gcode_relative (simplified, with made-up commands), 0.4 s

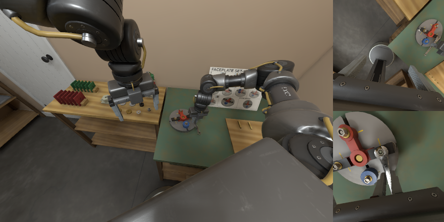R 448 -381 66, 1 3 -100, -26 -97 -3, 13. L 384 -45 389, 0 0 -100, 0 -100 0, 110. Base. Camera 121 -31 673, 60 -26 -76, -40 -92 0

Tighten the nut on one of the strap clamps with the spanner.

T1 G91 G1 X2.1 Y8.3 Z0.9 A-0.3 B0.1 C-7.7 S0.0
